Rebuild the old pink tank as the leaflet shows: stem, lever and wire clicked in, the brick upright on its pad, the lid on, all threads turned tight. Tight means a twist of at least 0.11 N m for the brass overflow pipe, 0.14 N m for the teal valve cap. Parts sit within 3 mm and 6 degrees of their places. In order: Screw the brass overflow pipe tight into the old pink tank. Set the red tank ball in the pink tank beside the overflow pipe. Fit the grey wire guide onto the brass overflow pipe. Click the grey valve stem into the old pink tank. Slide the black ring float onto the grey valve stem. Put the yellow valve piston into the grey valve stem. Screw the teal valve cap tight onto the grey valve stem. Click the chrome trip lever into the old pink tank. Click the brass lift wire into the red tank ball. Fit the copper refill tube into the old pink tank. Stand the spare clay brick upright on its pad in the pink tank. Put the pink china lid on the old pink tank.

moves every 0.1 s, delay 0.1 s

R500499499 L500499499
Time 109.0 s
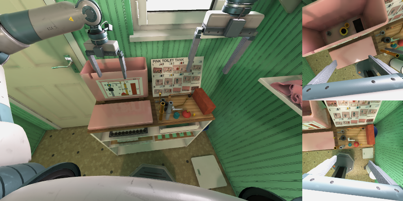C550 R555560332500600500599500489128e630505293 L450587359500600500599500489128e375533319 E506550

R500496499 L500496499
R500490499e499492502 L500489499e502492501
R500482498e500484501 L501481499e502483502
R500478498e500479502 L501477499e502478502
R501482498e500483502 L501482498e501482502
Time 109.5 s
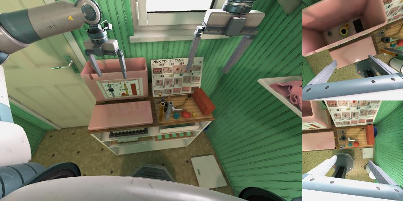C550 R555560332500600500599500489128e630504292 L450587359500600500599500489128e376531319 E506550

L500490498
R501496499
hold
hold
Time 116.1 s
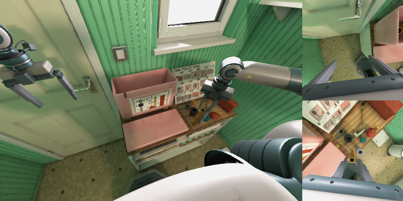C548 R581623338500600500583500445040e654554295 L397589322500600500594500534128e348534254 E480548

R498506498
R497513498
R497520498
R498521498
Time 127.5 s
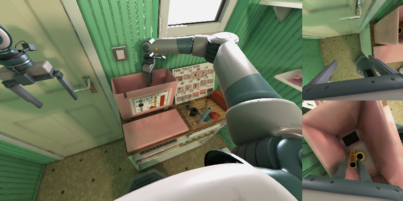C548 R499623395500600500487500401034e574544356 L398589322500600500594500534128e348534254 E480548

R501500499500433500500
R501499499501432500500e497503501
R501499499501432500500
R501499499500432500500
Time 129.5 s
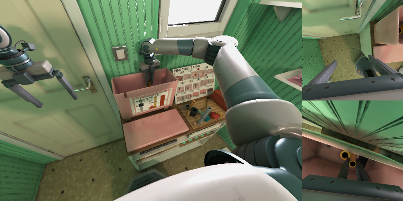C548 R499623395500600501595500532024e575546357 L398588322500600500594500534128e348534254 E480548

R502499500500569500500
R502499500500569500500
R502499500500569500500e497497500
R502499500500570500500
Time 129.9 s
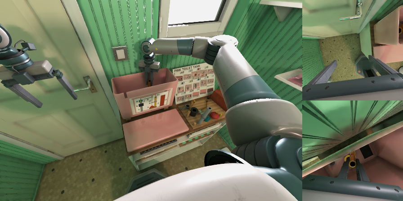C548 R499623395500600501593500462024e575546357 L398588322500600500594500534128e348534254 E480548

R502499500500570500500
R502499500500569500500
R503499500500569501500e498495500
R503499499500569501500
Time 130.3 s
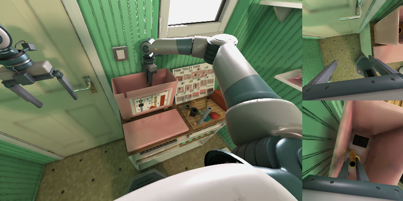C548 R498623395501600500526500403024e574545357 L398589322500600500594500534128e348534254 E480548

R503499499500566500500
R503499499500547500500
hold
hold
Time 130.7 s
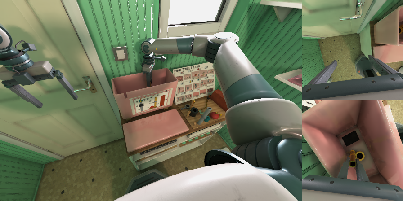C548 R499623395500600500467500406024e574543356 L398589322500600500594500534128e348534254 E480548

hold
hold
R503499499500502500500
R503499499500502500510
hold
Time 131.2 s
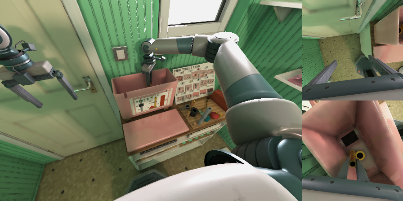C548 R499623395500600500465500406034e574543356 L398589322500600500594500534128e348534254 E480548

R502499499500496500500
R501499499500476500500
R500499499500455500500
R500499499500439500500
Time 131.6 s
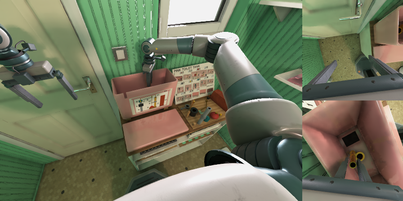C548 R499623395500600500487500401034e574544356 L398589322500600500594500534128e348534254 E480548

R500500499500434500500
R501499499501432500500e497503501
R501499499501432500500
R501499499500432500500
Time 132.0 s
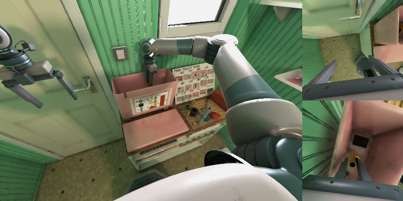C548 R499623395500600501562500422034e574545356 L398589322500600500594500534128e348534254 E480548

R501499499500432500500
R501499499500432500500
R501499499500432500500
R500499499500432500500e496503501
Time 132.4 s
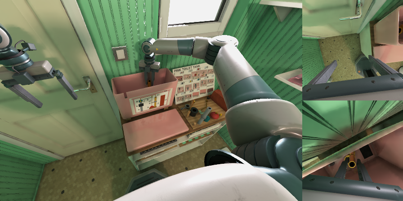C548 R499623395500600500600500492034e575547356 L398588322500600500594500534128e348534254 E480548

R500499499500432499500
R500499499501431499500
R500499499501435500500
R501499499500453500500
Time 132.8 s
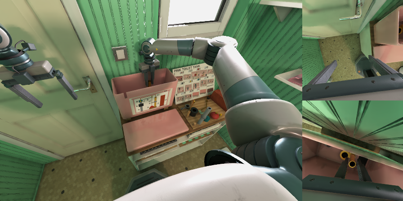C548 R499623395500600501574500567034e575547356 L398589322500600500594500534128e348534254 E480548

R501499499500475500466
R501499499500492500500
R501499499500503500500
R501499500500524500500
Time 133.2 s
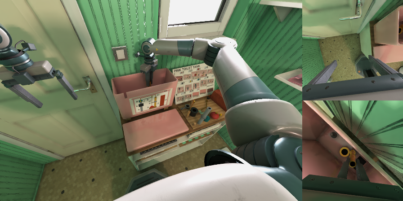C548 R499623395500600500559500581024e575548357 L398589322500600500594500534128e348534254 E480548

R501499500500546500500e497496500
R501499500500562500500
R501499500500568500500
R502499500500569500500
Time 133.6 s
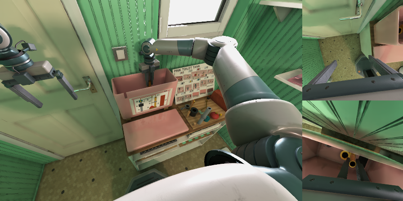C548 R499623395500600500595500532024e575547357 L398589322500600500594500534128e348534254 E480548

R502499500500569500500
R502499500500569500500
R502499500500569500500e497497500
R502499500500569500500
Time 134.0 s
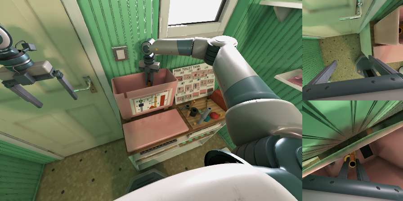C548 R499623395500600500588500453024e575546357 L398589322500600500594500534128e348534254 E480548

R502499500500569500500
R502499500500569500500
R503499499500569500500e497496500
R503499499500569500500
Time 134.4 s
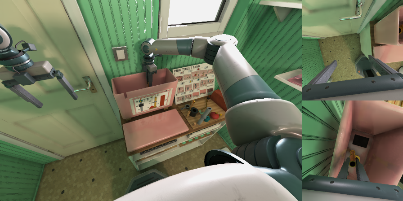C548 R498623395500600500526500403024e574545357 L398589322500600500594500534128e348534254 E480548

R503499499500566500500
R503499499500548500500
R503499499500526500510
hold
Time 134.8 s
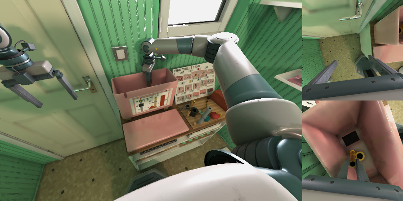C548 R499623395501600500466500406035e574544356 L398588322500600500594500534128e348534254 E480548

R502499499500498500500
R500500499500477500500
R500500499500455500500
R500499499500439500500e499503500
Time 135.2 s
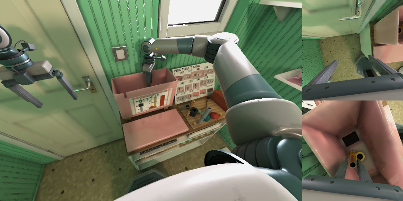C548 R499623395501600500487500401034e574544356 L398588322500600500594500534128e348534254 E480548

R501499499500433500500
R501498499500432500500
R501499499500432500500
R501499499500432500500
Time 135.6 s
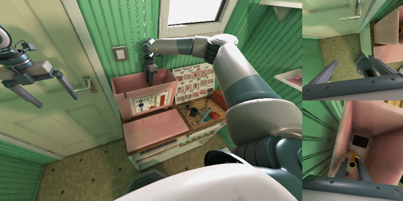C548 R499623395500600500562500422034e574546356 L398589322500600500594500534128e348534254 E480548

R501500499500432500500e497504501
R500499499500432500500
R500499499500432500500
R500499499500432500500
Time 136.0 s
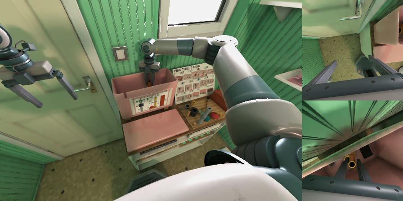C548 R499623395500600500600500492034e575546356 L398589322500600500594500534128e348534254 E480548

R501499499500432500500
R501499499500432500500e496501501
R501499499500435500500
R500499499501453500500
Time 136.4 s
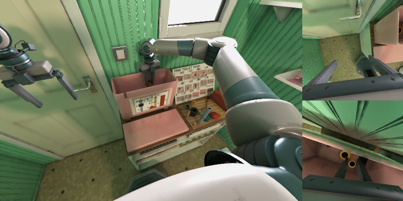C548 R499623395500600500575500567034e575547356 L398589322500600500594500534128e348534254 E480548

R500499499501475500466
hold
R501499500500503500500
R501499500500524500500
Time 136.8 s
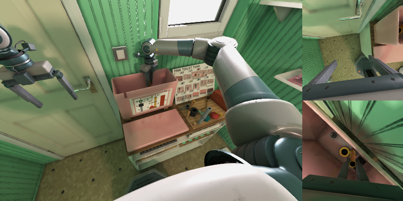C548 R499623395500600500559500581024e575547357 L398589322500600500594500534128e348534254 E480548

R501499500500546500500
R501499500500561500500
R501499500500567500500
R502499500500569500500e497496500
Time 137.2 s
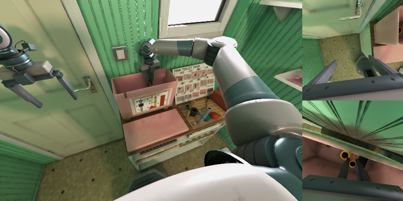C548 R499624395500600500595500532024e575547357 L398589322500600500594500534128e348534254 E480548

R502499500500569500500
R502499500500569500500
R502499500500569500500
R502499500500570500500
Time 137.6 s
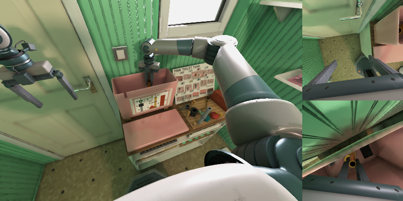C548 R499624395500600500588500453024e574546357 L398589322500600500594500534128e348534254 E480548

R502499500500570500500
R502499500500570500500e497497500
R503499500500569500500
R503499499500569500500
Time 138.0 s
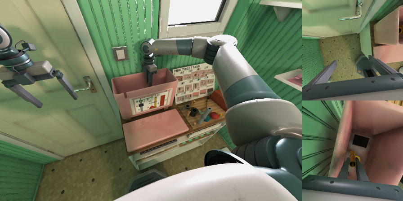C548 R498624395501600500526500403024e574545357 L398589322500600500594500534128e348534254 E480548

R503499499500565500500
R503499499500547500500
hold
hold
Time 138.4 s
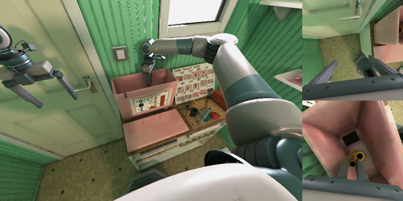C548 R499624395500600500469500405024e574545356 L398589322500600500594500534128e348534254 E480548

hold
hold
R503499499501502500500
R503499499501502500510
hold
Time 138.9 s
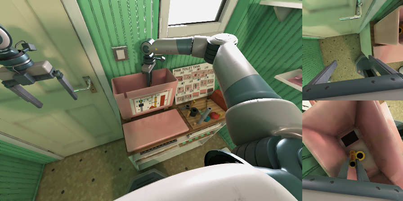C548 R499624395500600500465500406024e574545356 L398589322500600500594500534128e348534254 E480548

R503499499500496500500e498499500
R503499499500477500500e498499500
R503499499500455500500
R503499499500439500500
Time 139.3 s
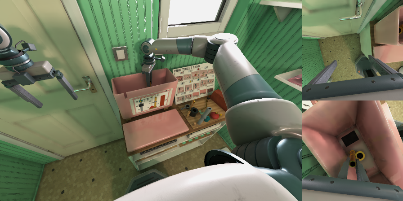C548 R499624395501600500478500402034e574544356 L398589322500600500594500534128e348534254 E480548

R501499499500433500500
R501499499500432500500
R500499499500432500500
R501499499500432500500e497504501
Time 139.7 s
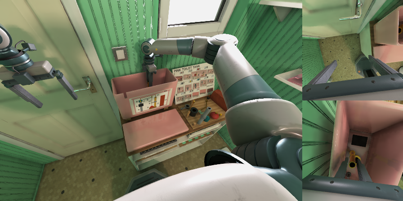C548 R499623395500600500554500416034e574546356 L398589322500600500594500534128e348534254 E480548

R500500499500432500500
R500499499500432500500
R500499499500432500500
R501499499500432500500e499502500
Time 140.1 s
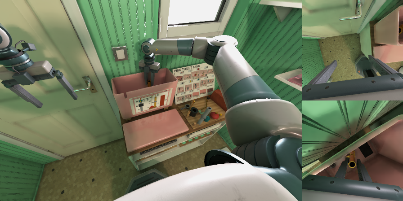C548 R499623395500600500598500482034e575547357 L398588322500600500594500534128e348534254 E480548

R501499499500432500500
R501499499500432500500
R500499499500435500500
R501499499501454500500
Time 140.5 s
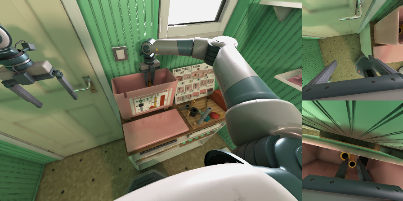C548 R499624395500600500581500559034e575548357 L398589322500600500594500534128e348534254 E480548

R501499499501475500466
hold
R501499500500503500500
R501499500500524500500
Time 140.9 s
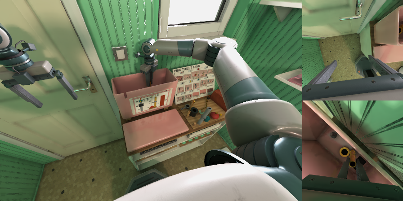C548 R499624395499600500558500581024e575548357 L398589322500600500594500534128e348534254 E480548

R501499500500546500500
R501499500500561500500e497496500
R501499500500567500500
R502499500500569500500
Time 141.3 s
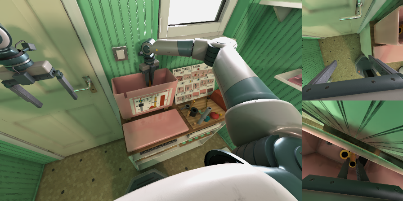C548 R499624395500600501591500542024e575547357 L398589322500600500594500534128e348534254 E480548

R502499500500569500500
R502499500500569500500
R502499500500569500500e496496500
R502499500500570500500
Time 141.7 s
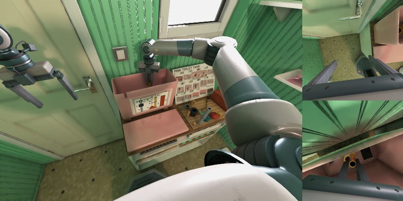C548 R499624395500600500596500472024e575547357 L398589322500600500594500534128e348534254 E480548

R502499500500570500500
R502499500500569500500
R503499499500569500500
R503499499500569500500
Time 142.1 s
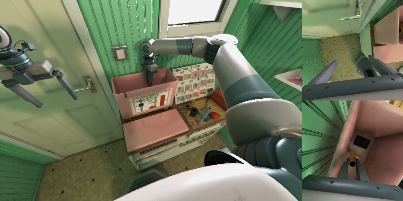C548 R499623395501600500545500411024e574545357 L398588322500600500594500534128e348534254 E480548

R503499499500566500500e498497500
R503499499500547500500
R503499499500526500510
hold
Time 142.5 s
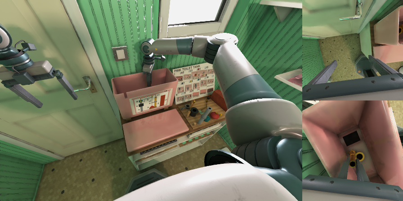C548 R499624395501600500469500405024e574544356 L398589322500600500594500534128e348534254 E480548

R502499499500498500500
R501499499500477500500
R500499499500455500500
R500499499500439500500
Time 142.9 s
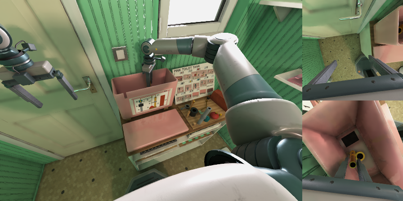C548 R499624395501600500478500402034e574545357 L398589322500600500594500534128e348534254 E480548

R501499499500433500500e499503500
R501499499500432500500
R501499499500432500500
R501499499500432500500
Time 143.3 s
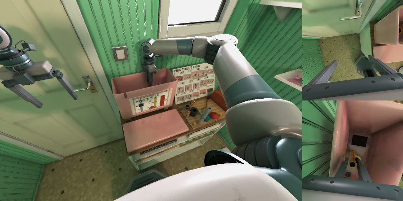C548 R499624395501600500554500416034e574545356 L398588322500600500594500534128e348534254 E480548

R501499499500432500500
R501500499500432500500e497503501
R500499499500432500500
R500499499500432500500
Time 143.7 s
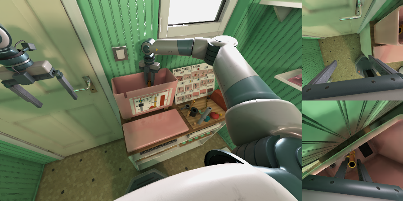C548 R499624395500600500598500482034e575546356 L398588322500600500594500534128e348534254 E480548

R500499499500432500500
R501499499500432500500
R501499499500435500500
R501499499500454500500
